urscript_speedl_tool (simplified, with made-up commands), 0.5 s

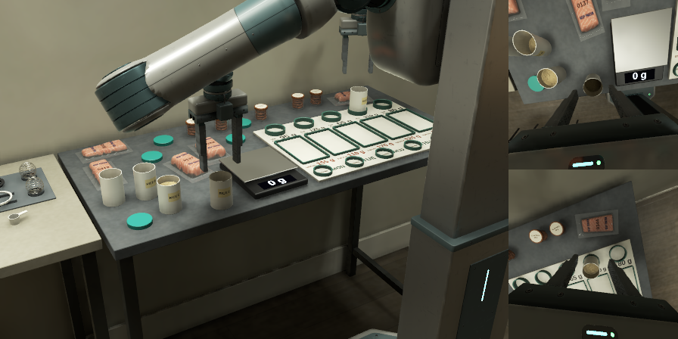R 331 620 1865, 0 100 -1, 100 0 2, 73. L -88 640 1253, 0 100 0, 88 0 48, 76. Base. Camera 761, -1 47 88, 100 1 0

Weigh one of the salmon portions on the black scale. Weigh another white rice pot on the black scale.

right: speedl(in_tool([0.041, -0.002, 0.022, 0.01, 0.00, 0.65]), a=5)
right: rq_move(106)
left: speedl(in_tool([0.000, 0.000, 0.000, 0.00, 0.00, 0.00]), a=5)
left: rq_move(104)
set_base([0.000, 0.000, 0.000])
